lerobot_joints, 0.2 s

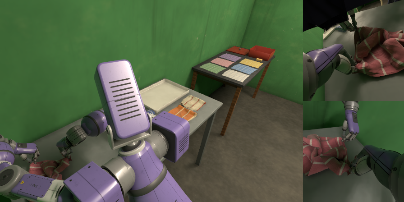R joints 113 10 -86 109 46 -92 82, 475 105 925, 2 -2 -100, 97 23 2, 0, tips 16 39 125, 22 51 125, 8 49 126, -12 47 122. L joints 109 31 -71 39 111 -96 -101, 602 231 886, 3 -3 -100, 30 95 -2, 0, tips 14 -39 125, 22 -50 125, 5 -43 124, -13 -47 122. Torso joints 374. Base. Camera -235 310 1702, 52 -65 -56, -76 -65 5
{"right_j1.pos": 112.9, "right_j2.pos": 9.8, "right_j3.pos": -85.9, "right_j4.pos": 108.7, "right_j5.pos": 45.9, "right_j6.pos": -92.2, "right_j7.pos": 82.0, "right_grip.pos": 0, "right_thumb_x.pos": 16.5, "right_thumb_y.pos": 39.3, "right_thumb_z.pos": 124.7, "right_index_x.pos": 21.9, "right_index_y.pos": 50.7, "right_index_z.pos": 125.4, "right_middle_x.pos": 7.7, "right_middle_y.pos": 48.6, "right_middle_z.pos": 125.8, "right_ring_x.pos": -12.5, "right_ring_y.pos": 47.3, "right_ring_z.pos": 121.8, "left_j1.pos": 108.6, "left_j2.pos": 31.4, "left_j3.pos": -70.7, "left_j4.pos": 38.6, "left_j5.pos": 111.4, "left_j6.pos": -95.9, "left_j7.pos": -100.7, "left_grip.pos": 0, "left_thumb_x.pos": 14.2, "left_thumb_y.pos": -38.7, "left_thumb_z.pos": 124.9, "left_index_x.pos": 22.3, "left_index_y.pos": -49.7, "left_index_z.pos": 125.5, "left_middle_x.pos": 4.9, "left_middle_y.pos": -43.4, "left_middle_z.pos": 123.8, "left_ring_x.pos": -12.7, "left_ring_y.pos": -47.2, "left_ring_z.pos": 122.0, "t1.pos": 373.7, "forward.pos": 0.0, "left.pos": 0.0, "turn_left.pos": 0.0}

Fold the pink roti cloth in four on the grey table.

{"right_j1.pos": 115.1, "right_j2.pos": 14.0, "right_j3.pos": -84.1, "right_j4.pos": 110.0, "right_j5.pos": 48.9, "right_j6.pos": -87.7, "right_j7.pos": 72.4, "right_grip.pos": 1, "right_thumb_x.pos": 18.9, "right_thumb_y.pos": 72.7, "right_thumb_z.pos": 108.0, "right_index_x.pos": 19.2, "right_index_y.pos": 32.6, "right_index_z.pos": 116.4, "right_middle_x.pos": 4.6, "right_middle_y.pos": 38.0, "right_middle_z.pos": 120.0, "right_ring_x.pos": -12.5, "right_ring_y.pos": 48.0, "right_ring_z.pos": 121.8, "left_j1.pos": 108.7, "left_j2.pos": 36.1, "left_j3.pos": -68.5, "left_j4.pos": 48.0, "left_j5.pos": 112.3, "left_j6.pos": -94.0, "left_j7.pos": -94.6, "left_grip.pos": 0, "left_thumb_x.pos": 19.4, "left_thumb_y.pos": -72.7, "left_thumb_z.pos": 108.1, "left_index_x.pos": 18.1, "left_index_y.pos": -29.0, "left_index_z.pos": 116.0, "left_middle_x.pos": 4.9, "left_middle_y.pos": -37.5, "left_middle_z.pos": 120.4, "left_ring_x.pos": -12.7, "left_ring_y.pos": -47.2, "left_ring_z.pos": 122.0, "t1.pos": 373.8, "forward.pos": 0.1, "left.pos": 0.0, "turn_left.pos": 0.0}
